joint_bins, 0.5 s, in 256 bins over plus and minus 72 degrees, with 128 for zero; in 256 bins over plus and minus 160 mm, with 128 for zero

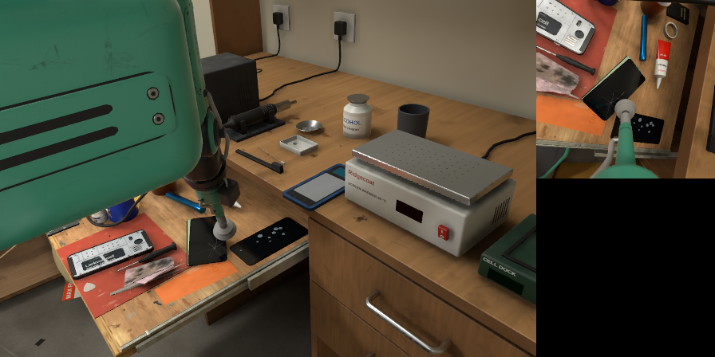R joints -48 72 29 76 -1 -21 -64, 364 344 37, 26 31 -91, 87 34 36, 40. Torso joints 856. Camera 50 -249 527, 50 70 -50, 79 -61 -7

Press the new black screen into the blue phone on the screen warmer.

138 131 115 119 135 176 142 255 128
